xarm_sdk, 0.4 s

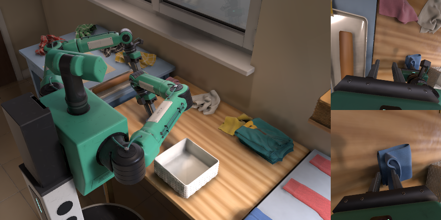R 520 149 36, 4 -45 -89, 10 -89 45, 30. L 599 359 169, 7 -30 -95, -3 -95 30, 36. Base. Camera -336 -861 1114, 54 57 -62, 73 -69 0
right.set_servo_cartesian([520.3, 149.0, 36.1, 153.0, 0.6, 6.3])
right.set_gripper_position(235)
left.set_servo_cartesian([599.4, 358.8, 169.2, 162.8, -4.6, -0.7])
left.set_gripper_position(280)
base.move(0.0, 0.0, 0.0)

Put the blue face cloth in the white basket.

right.set_servo_cartesian([520.6, 149.8, 64.6, 160.9, 0.4, 6.3])
left.set_servo_cartesian([608.4, 365.4, 168.8, 162.7, -5.0, -0.7])
